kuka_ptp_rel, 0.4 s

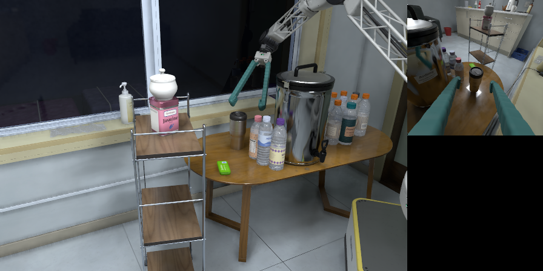R joints 42 51 75 39 88 -138, 863 -368 194, 10 76 -64, 99 -13 0, 125. Torso joints 126. Camera 537 1238 737, 30 -87 -40, -95 -33 0

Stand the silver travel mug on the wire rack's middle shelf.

PTP_REL {A1 0.03, A2 0.18, A3 0.42, A4 0.39, A5 -0.29, A6 -0.41}
